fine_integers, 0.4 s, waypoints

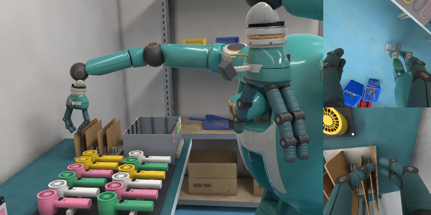R 587 -560 122, 15 -10 -98, 86 -48 18, 9, tips 0 -14 146, 12 12 147, -12 13 147. L 359 357 316, 0 0 -100, 0 -100 0, 126, tips 0 75 145, 12 -74 147, -12 -74 147. Base. Camera 687 801 497, -32 -92 -23, -94 34 -5
58713,-55969,12173,25690,14974,1191,924,0,-1385,14554,1151,1240,14677,-1151,1256,14660,35909,35741,31608,31394,1,9,12610,0,7513,14545,1152,-7403,14656,-1151,-7404,14656,0,0,0

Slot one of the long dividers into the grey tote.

58684,-55918,10326,25687,14980,1205,922,0,-1467,14602,1151,1211,14700,-1151,1239,14700,35909,35732,31618,31393,0,12,12610,0,7514,14544,1151,-7403,14656,-1152,-7404,14656,2,14,-3
